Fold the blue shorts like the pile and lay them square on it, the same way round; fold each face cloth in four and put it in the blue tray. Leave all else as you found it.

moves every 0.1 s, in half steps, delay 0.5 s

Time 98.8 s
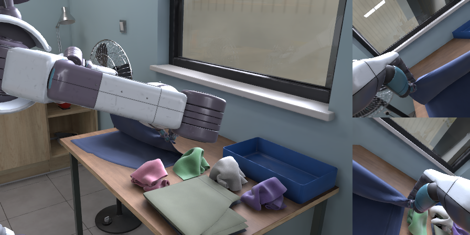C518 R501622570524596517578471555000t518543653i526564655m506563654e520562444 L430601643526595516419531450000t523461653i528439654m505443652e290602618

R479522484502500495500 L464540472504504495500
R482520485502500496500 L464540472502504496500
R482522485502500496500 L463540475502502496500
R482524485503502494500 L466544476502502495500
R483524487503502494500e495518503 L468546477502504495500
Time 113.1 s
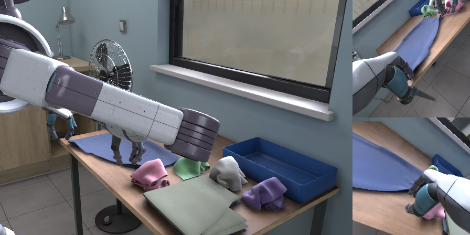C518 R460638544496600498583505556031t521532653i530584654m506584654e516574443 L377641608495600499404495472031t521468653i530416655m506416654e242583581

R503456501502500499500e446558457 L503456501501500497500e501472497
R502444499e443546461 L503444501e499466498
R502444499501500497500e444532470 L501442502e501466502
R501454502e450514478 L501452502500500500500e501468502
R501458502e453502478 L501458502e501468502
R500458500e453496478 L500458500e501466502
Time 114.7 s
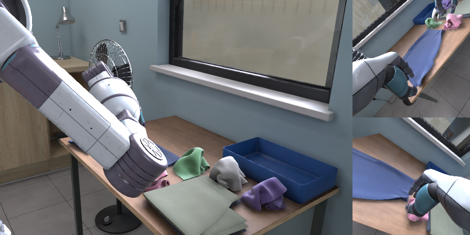C518 R460612544496600498583504556031t521532653i530584654m506584654e483587427 L377616608496600499404496472031t521468653i530416655m506416654e242565580

B500503498
B499507495
B498511492
B498514490
B498518487
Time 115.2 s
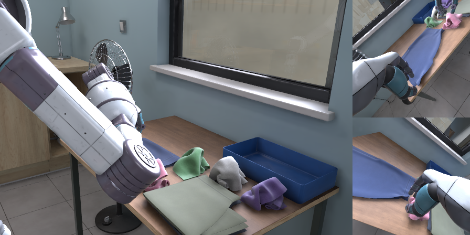C518 R460613544496600497583505556031t521532653i530584654m506584654e479590426 L377616608495600498404495472031t521468653i530416655m506416654e242564581

B498521485
B497524482
B497527480
B496531478
B496533476
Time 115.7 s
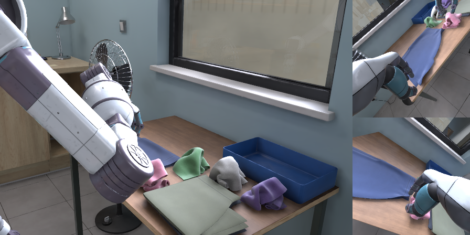C518 R458613545496600498584505554031t521532653i530584654m506584654e475590426 L376616611495600499403495475031t521468653i530416655m506416654e242564586

B496535475
B496536473
B496538472
B496539471
B496540471
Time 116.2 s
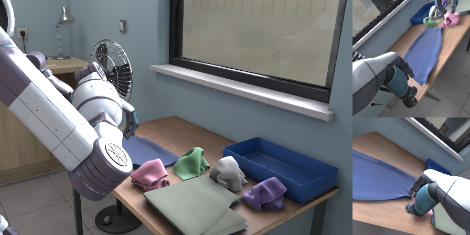C518 R453613548495600498588505547031t521532653i530584654m506584654e463590428 L376616620495600499402495482031t521468653i530416655m506416654e240564604

B496540471
B495540471
B495540472
B496539472
B496537473
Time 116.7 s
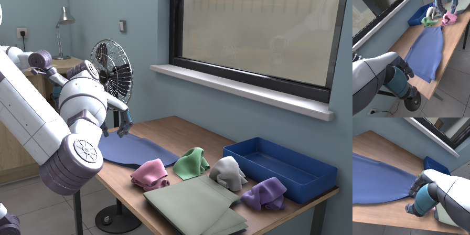C518 R447613553495600498592505538031t521532653i530584654m506584654e444590433 L378616632495600499400495492031t521468653i530416655m506416654e240564629

B496536474
B496534475
B497532477
B497529479
B497526481
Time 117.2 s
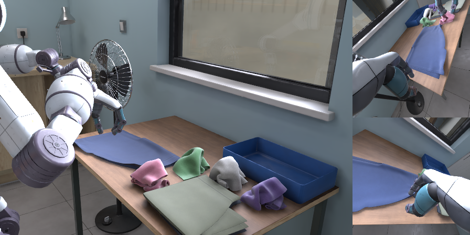C518 R440613559495600499596505528031t521532653i530584654m506584654e425590440 L380616645495600500400495502031t521468653i530416655m506416654e243564657

B497523483
B497520485
B498516488
B498512491
B499509494
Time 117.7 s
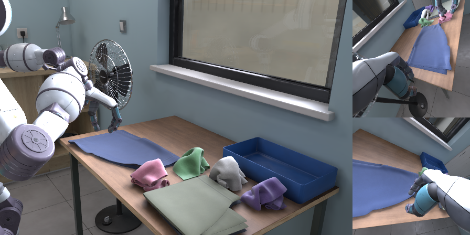C518 R436613565495600499598505520031t521532653i530584654m506584654e410590448 L383616656495600500401495511031t521468653i530416655m506416654e248564680

B499505496
hold
hold
hold
L500500500
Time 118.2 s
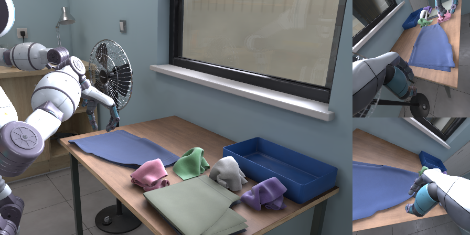C518 R433613568495600499599505516031t521532653i530584654m506584654e401590452 L384616661495600500401495515031t521468653i530416655m506416654e251564692

hold
hold
hold
hold
R498502501500504500500t500498500i500502500m500502500 L512500489500504500500t500501500i500499500m500499500
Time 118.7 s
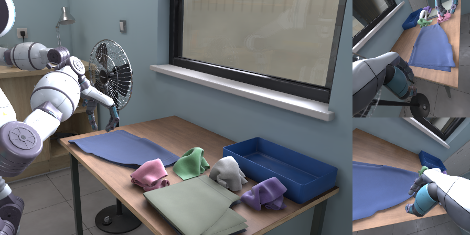C518 R433613568495600499599505515031t521532653i530584654m506584654e400590453 L385616661495600501401495516031t521468653i530416655m506416654e252564694

R496506505500510500500t500495500i500505500m500505500 L527500478500508500500t500505500i500495500m500495500
R494510510499514498500t500492500i500508500m500508500 L544502468499512498500t500508500i500492500m500492500
R494512513499518498500t501490500i500510500m500510500 L553502460499516498500t500510500i500490500m500490500
R492514514501522497500t501490500i500509500m500509500 L561502454498518497500t500509500i500491500m500491500
R492516514500524496500 L567504453498518497500m500494500
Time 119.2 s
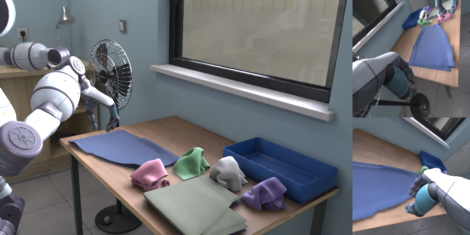C518 R433613568495600499599505515031t521532653i530584654m506584654e400590453 L385616661495600501401495516031t521468653i530416655m506416654e251564694

R490518515498524497500t500497500 L572506452498520497500e593534514
R489518518499524498500e494522542 L572506452498520497500
R490514515499520498500e517498530 L561506461498516497500
R494510510499514498500e545472514 L544504473498512497500
R495506512499510498500e572442505 L534504479498510497500
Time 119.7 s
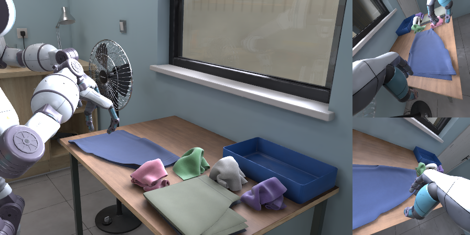C518 R431616570497600501600503499057t522520653i530596654m506597654e398595459 L398617651496600501404496529055t521480653i530404655m506404655e268566702

R494508513500510500500e595414506 L532506479497510499500
R495506507500512500500e609392509 L538504478499510498500
R495516507498518501500e608388528 L554508474498514497500
R494518513498524501500e601390553 L572510464498520497500
R493516520501528502500e585400569 L580512464499524498500
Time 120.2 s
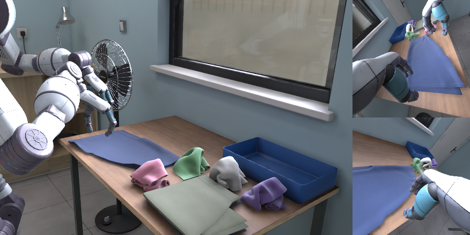C518 R429620574499600500598501481060t522518653i530598654m506598654e401596467 L413618641498600501409498542058t521481653i530403655m506402655e289575703

R492518523499528503500e567418573 L582516467499524498500
R492518523499528503500e547440575 L584516470499524498500
R491514524499528503500e533454571 L584516473499524498500
R491516524499528503500e524468567 L582522474499524498500
R491520526499528503500e516480565 L583528476499524498500
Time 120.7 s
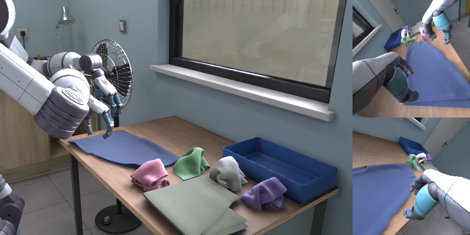C518 R427623577501600500594499466060t522518653i530598654m506598654e427571474 L427620634500600501416499555059t521481653i530403655m506402655e303583699

R491528526498530501500e507492561 L580534475500526500500
R495532524498530501500e501498555 L574538476499526498500
R495540519500524500500e500502544 L558546476499520498500
R495546512501518502500e493516529 L541554479500512500500
R498540508500512500500e491522517 L529546486501506497500
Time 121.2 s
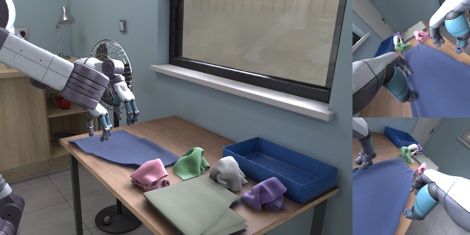C518 R425628583501600500582500443060t522518653i530598654m506598654e439556492 L449626626500600500431500572059t521481653i530403655m506402655e329590691

R498530505500508500500 L518534492501504497500
R498518504 L507520496
hold
L500500500
hold
